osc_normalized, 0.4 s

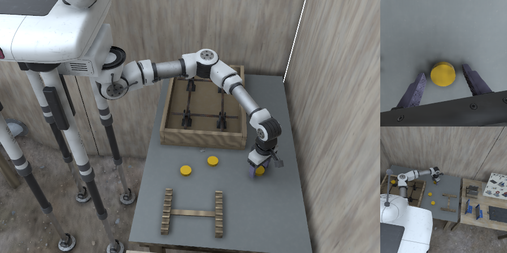R 804 -140 15, 0 0 -100, -71 -71 0, 68. Base. Camera 596 -930 1070, -5 68 -73, 100 8 1

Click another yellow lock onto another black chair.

[0.004, 0.000, -0.002, 0.000, 0.000, 0.000, 0.49, 0.000, 0.000, 0.000]
